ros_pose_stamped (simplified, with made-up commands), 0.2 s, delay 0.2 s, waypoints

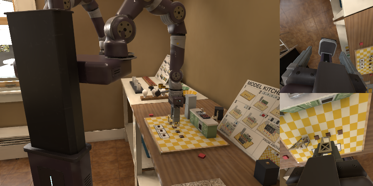R 253 -385 85, -1 0 -100, -89 -45 1, 29. L 452 98 256, 0 0 -100, 0 -100 0, 94. Base. Camera -684 -540 493, 90 33 -28, 34 -94 -2
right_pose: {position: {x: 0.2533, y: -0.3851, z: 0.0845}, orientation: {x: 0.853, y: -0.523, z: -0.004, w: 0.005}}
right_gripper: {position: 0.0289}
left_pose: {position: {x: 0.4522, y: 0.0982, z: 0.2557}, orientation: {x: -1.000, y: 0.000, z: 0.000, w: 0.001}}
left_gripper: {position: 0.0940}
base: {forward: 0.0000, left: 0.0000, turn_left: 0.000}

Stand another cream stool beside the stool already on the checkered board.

right_pose: {position: {x: 0.2829, y: -0.3739, z: 0.0757}, orientation: {x: 0.862, y: -0.506, z: 0.001, w: 0.002}}
right_gripper: {position: 0.0179}
left_pose: {position: {x: 0.4520, y: 0.0981, z: 0.2557}, orientation: {x: -1.000, y: 0.000, z: 0.000, w: 0.001}}
base: {forward: 0.0001, left: 0.0000, turn_left: 0.000}
